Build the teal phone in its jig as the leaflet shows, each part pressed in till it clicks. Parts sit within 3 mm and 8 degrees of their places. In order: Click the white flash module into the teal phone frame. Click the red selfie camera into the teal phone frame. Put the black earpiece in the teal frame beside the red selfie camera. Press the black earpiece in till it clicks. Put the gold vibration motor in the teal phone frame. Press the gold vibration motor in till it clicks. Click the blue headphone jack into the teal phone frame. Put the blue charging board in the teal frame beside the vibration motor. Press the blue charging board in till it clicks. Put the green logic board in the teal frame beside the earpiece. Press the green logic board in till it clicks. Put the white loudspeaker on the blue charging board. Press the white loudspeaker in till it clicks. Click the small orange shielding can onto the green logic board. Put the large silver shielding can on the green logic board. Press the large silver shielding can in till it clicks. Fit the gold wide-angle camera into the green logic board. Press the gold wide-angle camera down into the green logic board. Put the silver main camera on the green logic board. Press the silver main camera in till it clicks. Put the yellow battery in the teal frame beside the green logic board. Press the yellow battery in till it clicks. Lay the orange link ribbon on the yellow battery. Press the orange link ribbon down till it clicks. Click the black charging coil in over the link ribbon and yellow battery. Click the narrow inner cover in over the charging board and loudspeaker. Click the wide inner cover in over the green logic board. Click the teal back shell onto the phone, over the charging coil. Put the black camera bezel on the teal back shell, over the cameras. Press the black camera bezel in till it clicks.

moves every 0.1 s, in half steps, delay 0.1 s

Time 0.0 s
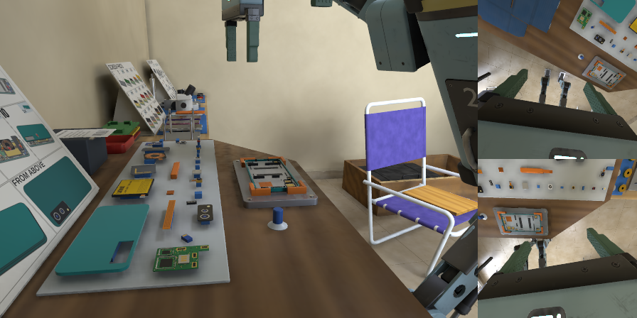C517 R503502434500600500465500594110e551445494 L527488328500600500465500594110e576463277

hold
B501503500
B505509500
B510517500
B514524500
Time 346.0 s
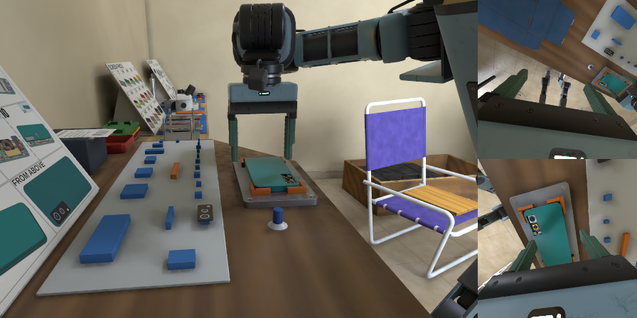C517 R510543391501600500400501491084e525499466 L524488308500600500466500594110e573463257

R456502433500500502460
R454502434500500502469
R454502434
R454504434
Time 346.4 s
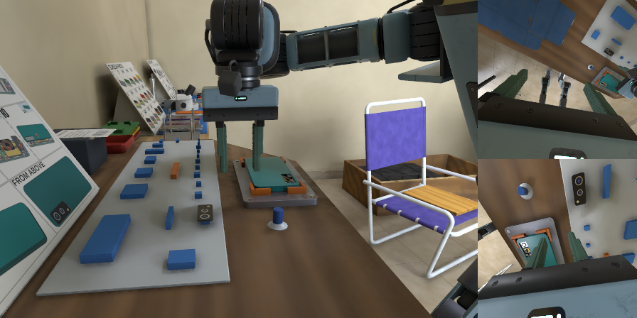C517 R500544376501600500400501491035e517500450 L524487308500600500466500594110e573463257

R456504435
R463512447
R473520460
R482528477e498506480
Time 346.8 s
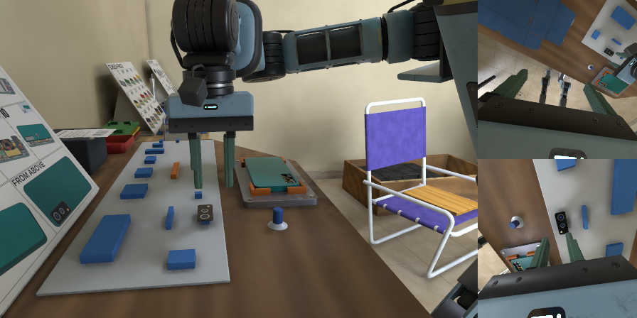C517 R491545362501600500400501491033e513501435 L524488308500600500466500594110e573463257

R491530489e499504490
R498524496
R500516498
R500508500
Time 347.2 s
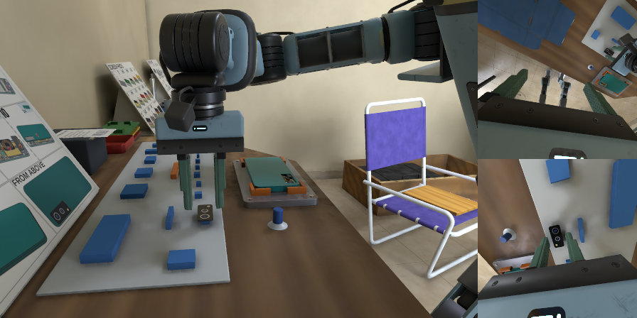C517 R488551359500600500400500491033e513502431 L524488308500600500466500594110e573463257

hold
hold
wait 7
R500502500
R500504500
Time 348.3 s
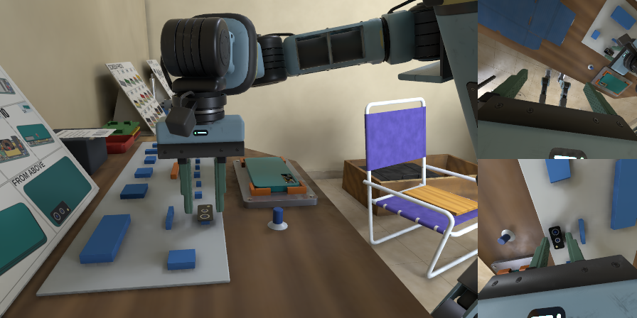C517 R488552359500600500400500491033e513503432 L524488308500600500466500594110e573463257

R500504500500498500500
R500504500
hold
hold
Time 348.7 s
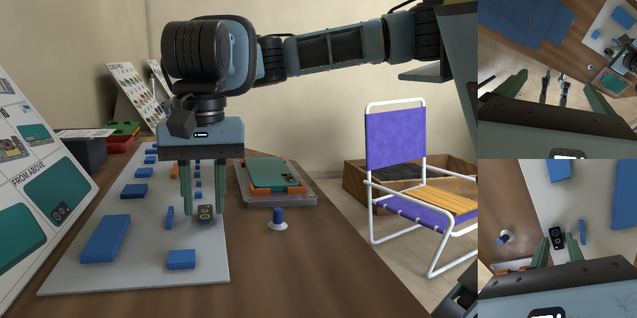C517 R488553359500600500400500491033e513503432 L524488308500600500466500594110e573463257

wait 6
R502502500
R502502500500500500495
hold
hold
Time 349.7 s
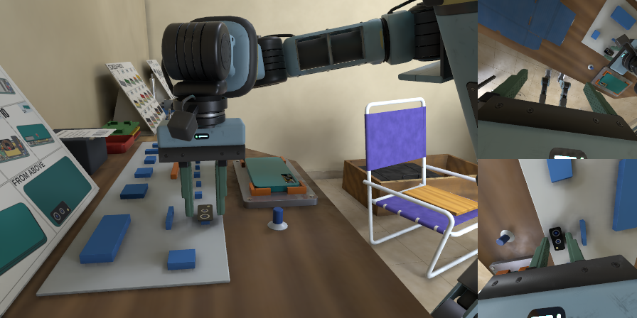C517 R488553359500600500400500490033e513504432 L524488308500600500466500594110e573463257

R500500500500500500495
hold
R500500500500500500495
hold
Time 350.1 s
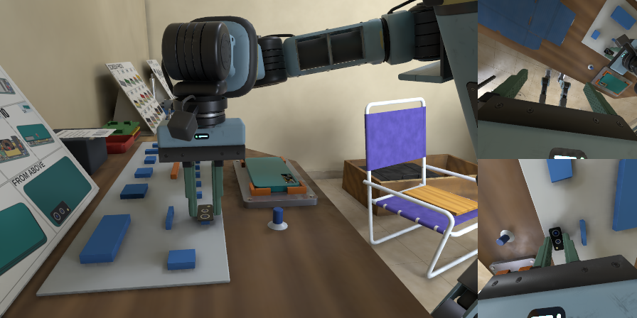C517 R488553359500600500400500490023e513504432 L524488308500600500466500594110e573463257

R500500500500500500495
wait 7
R500494500
R500488500
R502478502
R504470504
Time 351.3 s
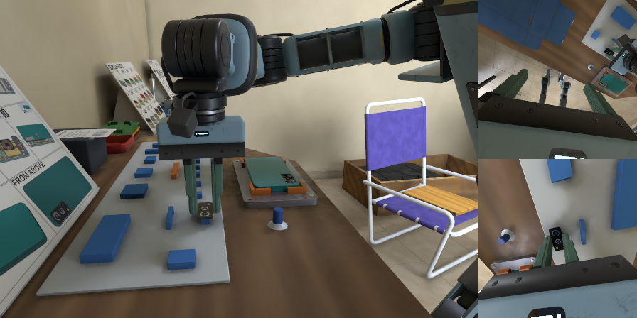C517 R488552359500600500400500490022e513503432 L524488308500600500466500594110e573463257

R513468511
R526470522
R541480533
R552490542
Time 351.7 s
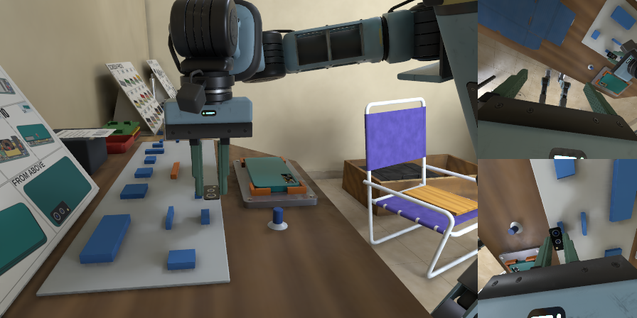C517 R492545361500600500400500490022e513501435 L524488308500600500466500594110e573463257

R556494547
R558494547500502498500
R560496547e516494553
R560496547
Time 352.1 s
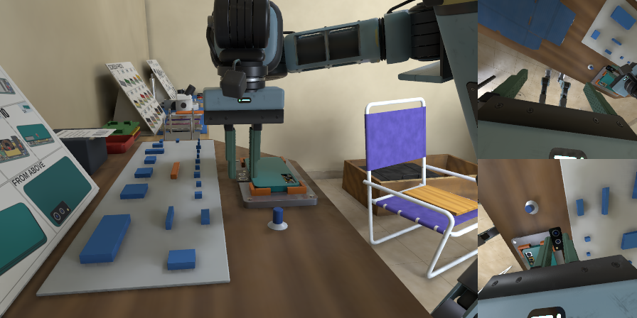C517 R504543371500600499400500491022e516501447 L524488308500600500466500594110e573463257

R558496547
R556498547
R548504540
R537514529
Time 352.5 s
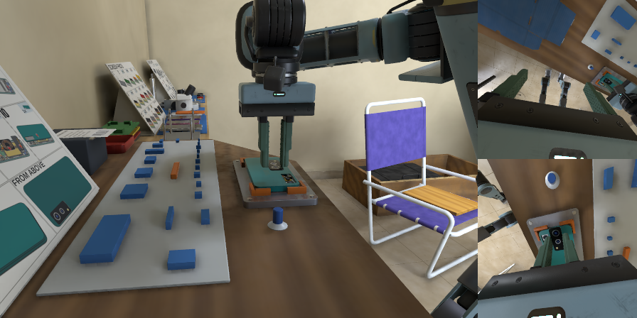C517 R517543382500600499400500491022e521500458 L524488308500600500466500594110e573463257

R521522516
R511526509
R504522504
R500516500
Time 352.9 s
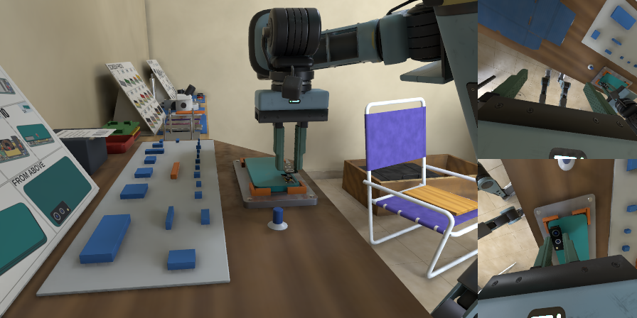C517 R522547386500600500400500491022e524502463 L524488308500600500466500594110e573463257

R498508500
hold
R500500500
hold
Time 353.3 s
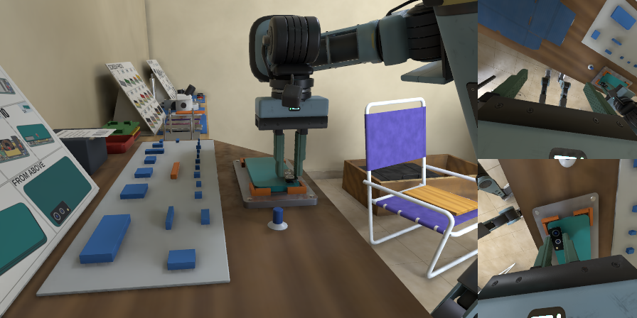C517 R522549386501600500400500491022e524503463 L524488308500600500466500594110e573463257

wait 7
R500502500
R500504500
R500506500500500502500
hold
hold
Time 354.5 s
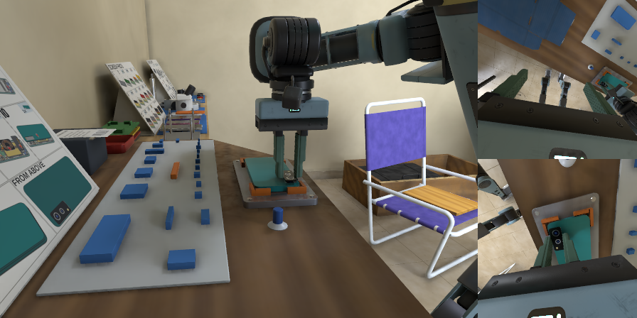C517 R522550386500600500400500491022e524503463 L524488308500600500466500594110e573463257

R500502500
hold
hold
hold
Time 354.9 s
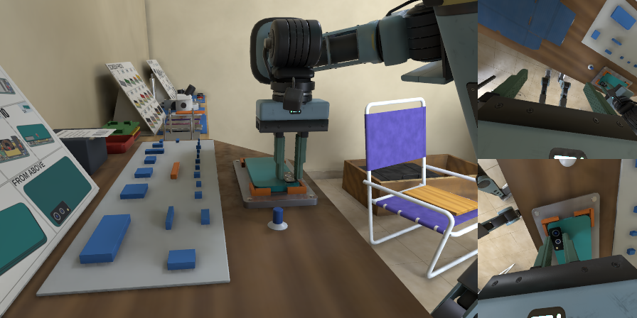C517 R522550386500600500400500491022e524503463 L524488308500600500466500594110e573463257

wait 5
R500500500500500500514
R500500500500500500507
hold
hold
hold
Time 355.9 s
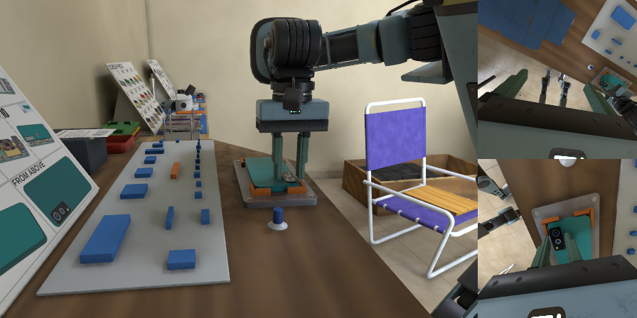C517 R522550386500600500400500491029e524503463 L524488308500600500466500594110e573463257

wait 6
R500498502
hold
R500496500
R500494500
hold
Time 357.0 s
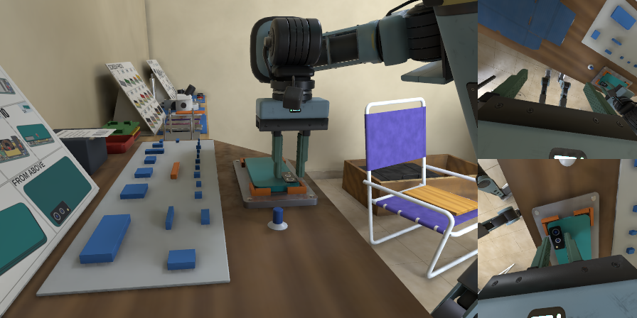C517 R522549386500600500400500491029e524503463 L524488308500600500466500594110e573463257

R500498500
hold
R500500500500500500478
hold
hold
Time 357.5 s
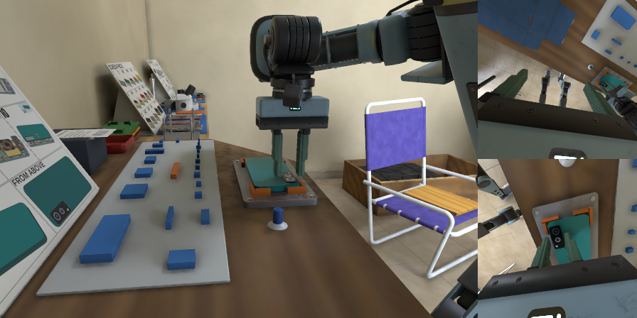C517 R522549386500600500400500491025e524503463 L524488308500600500466500594110e573463257

hold
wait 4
R500502500
hold
R500502500
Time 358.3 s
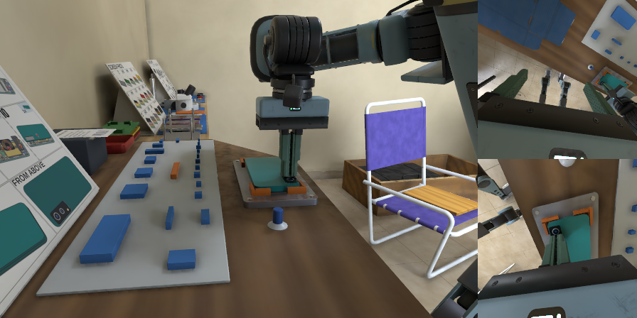C517 R522549386500600500400500491003e524503463 L524488308500600500466500594110e573463257

R500502500
R500502500
R500502500
R500502500
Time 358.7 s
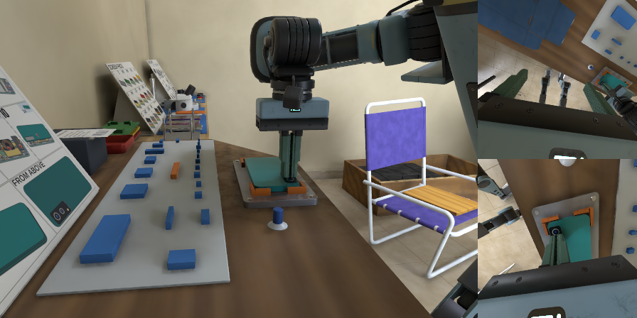C517 R522549386500600500400500491003e524503463 L524488308500600500466500594110e573463257

R500502500
R500502500
R500504500
hold
hold
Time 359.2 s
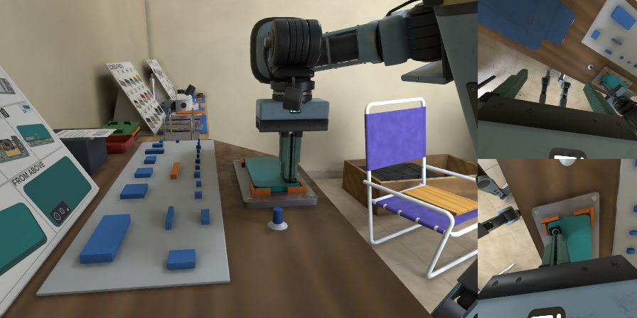C517 R522550386499600500400499491003e524503463 L524487308500600500466500594110e573463257

R500504500
hold
hold
R500506500
hold
hold
hold
R500508500
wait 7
R500502500
R500494500
R500478500
R500464500500500500540
R498458502500504500540
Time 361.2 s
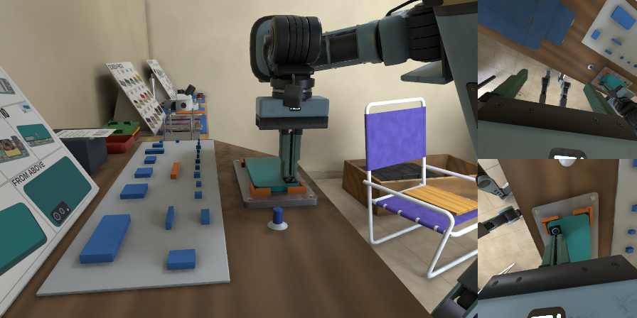C517 R522548387500600500400500491003e524503463 L524488308500600500466500594110e573463257

R497458508500510500540e499472506
R493468517500520500540
R492478523500526500540
R490486525500530498540
